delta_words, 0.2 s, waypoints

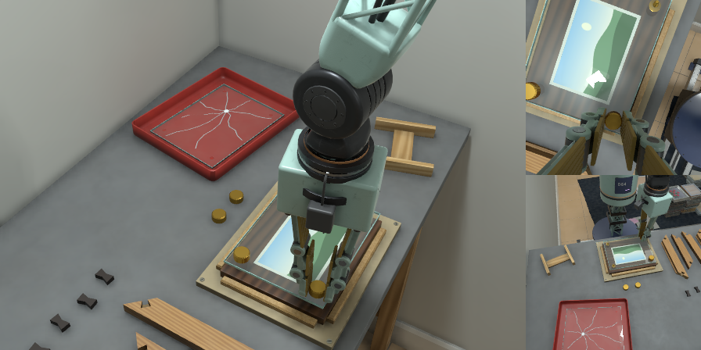R 97 734 574, 0 100 0, 95 0 -30, 24. Camera 808, 2 68 74, 100 -2 0

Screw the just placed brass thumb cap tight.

R right 0 cw 21 close 24
